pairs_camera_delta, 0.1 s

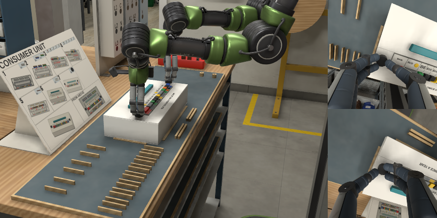R 18 -120 1498, -2 92 40, 21 39 -90, 10, tips 0 -16 145, 12 11 145, -12 11 145. L -75 -1 1241, -3 91 40, 7 -40 91, 11, tips 0 14 145, 12 -14 146, -12 -14 146. Base. Camera 1509, 1 -91 -41

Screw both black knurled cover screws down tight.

R: position x=-1 y=-4 z=-1 rotation rx=+1.0 ry=-1.6 rz=-1.3 grip=+7 thumb thumb_x=+0 thumb_y=+1 thumb_z=+0 index index_x=+0 index_y=+10 index_z=+4 middle middle_x=+0 middle_y=+8 middle_z=+4 | L: position x=+0 y=-5 z=-2 rotation rx=+0.8 ry=-1.4 rz=-1.7 grip=+1 thumb thumb_x=+0 thumb_y=+2 thumb_z=+2 index index_x=+0 index_y=+0 index_z=+0 middle middle_x=+0 middle_y=+0 middle_z=+1 | base forward=+0 left=+0 turn_left=+0.0
